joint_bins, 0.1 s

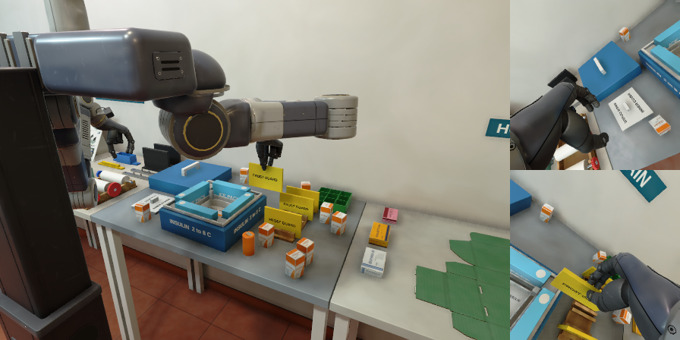R joints 34 87 -97 93 52 -67 70, 568 -113 223, 0 0 -100, 100 -1 0, 3, tips 15 38 124, 23 56 125, 6 56 125, -10 43 56, -22 42 51. L joints 53 27 -8 119 32 -114 -24, 383 389 252, 0 0 -100, -100 0 0, 48, tips 15 -15 124, 23 -78 125, 6 -78 125, -10 -40 66, -21 -39 60. Torso joints 707. Base. Camera -312 -538 589, 82 44 -36, 47 -88 0

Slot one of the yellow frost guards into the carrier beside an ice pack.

114 127 129 123 126 121 136 0 128 128 128 128 128 128 128 128 128 128 128 128 128 128 128 128 127 128 128 128 128 128 128 128 128 128 128 128 128 128 128 128 128 128 128 128 128 128 129 128 128 128
